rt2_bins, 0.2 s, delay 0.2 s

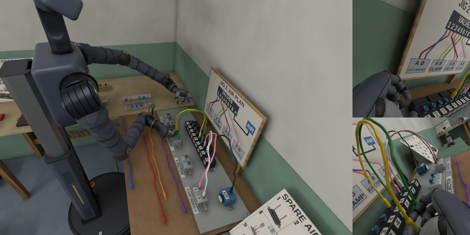R 507 -111 79, 91 -24 -34, -22 -97 10, 0, tips 18 35 107, 19 55 108, 7 44 63, -10 43 56, -22 42 51. L 625 34 145, -28 -81 -52, -92 38 -11, 10, tips 17 -29 106, 17 -65 108, 6 -43 74, -10 -41 66, -21 -39 60. Base. Camera 97 -815 843, 38 68 -63, 89 -46 4

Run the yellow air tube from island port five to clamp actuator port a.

0 128 128 124 128 128 128 255 128 128 128 128 128 128 128 128 128 128 128 128 128 128 128 128 128 128 128 128 128 228 128 128 128 128 128 128 128 128 128 128 128 128 128 128 128 128 128 128
